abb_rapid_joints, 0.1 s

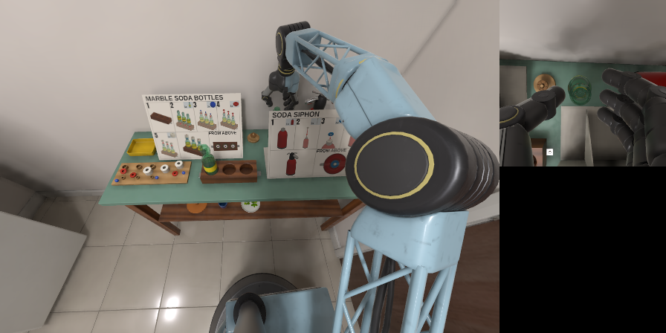R joints -70 46 32 56 -28 66 103, 154 919 219, 5 31 -95, 99 -10 3, 47, tips 0 -36 176, 30 33 178, 0 34 178, -30 33 178. Torso joints 335. Base. Head 83 55. Camera -52 275 674, 7 56 -82, 99 -12 0
MoveAbsJ [-69.9,46.1,31.9,55.7,-28.0,65.6,102.9], vmax, fine, tool0;
g_MoveTo 46.5;
Set_thumb [0.0,-36.3,175.8];
Set_index [30.3,33.2,178.0];
Set_middle [0.0,33.5,178.1];
Set_ring [-30.3,33.3,178.1];
Set_torso [334.7];
Set_base [0.0,0.0,0.0];
Set_head [83.4,55.5];

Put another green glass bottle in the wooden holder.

MoveAbsJ [-69.7,45.6,31.8,57.3,-28.0,64.5,103.3], vmax, fine, tool0;
g_MoveTo 46.6;
Set_thumb [0.0,-36.0,175.8];
Set_index [30.3,33.2,178.3];
Set_middle [0.0,33.4,178.2];
Set_head [83.2,55.5];
